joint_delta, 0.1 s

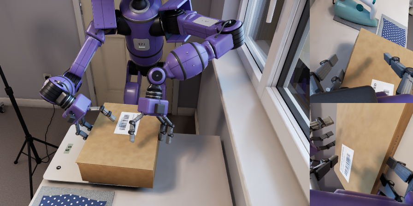R joints 61 34 0 91 -102 99 35, 623 -84 922, 2 73 -68, -3 -68 -73, 128. L joints 116 66 -96 108 -123 57 -64, 698 105 937, 57 -7 -82, 42 -83 36, 128. Torso joints 410. Camera 1334 180 1585, -81 -7 -59, -9 100 1

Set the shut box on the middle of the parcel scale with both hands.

R478537524480548502456499 L505428514482492530564500
